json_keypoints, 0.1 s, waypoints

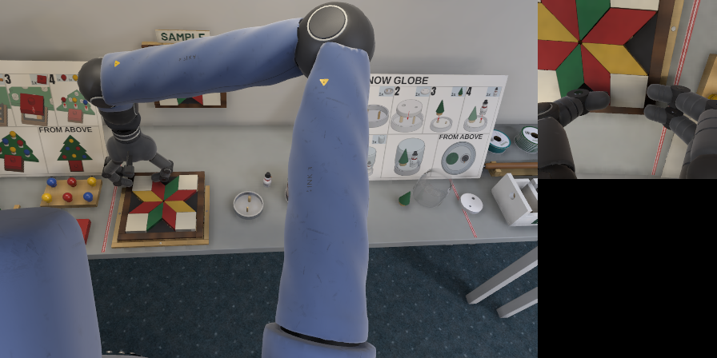R 589 249 31, 0 0 -100, -30 95 0, 46, tips 0 -35 159, 15 34 160, -15 34 160. Base. Camera 78 -155 859, 59 8 -80, 23 -97 7
{"arm": {"points": [588.9, 248.1, 150.5, 599.3, 217.0, 30.4, 579.3, 280.0, 30.6], "thumb": [0.0, -34.7, 159.1], "index": [15.2, 33.8, 160.2], "middle": [-15.2, 33.9, 160.4]}, "base": [0.0, 0.0, 0.000]}

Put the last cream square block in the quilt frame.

{"arm": {"points": [588.0, 246.6, 166.4, 599.2, 212.9, 46.4, 577.5, 281.1, 46.5], "thumb": [0.0, -37.8, 162.0], "index": [15.2, 38.8, 166.2], "middle": [-15.2, 38.9, 166.4]}, "base": [0.0, -0.1, 0.000]}
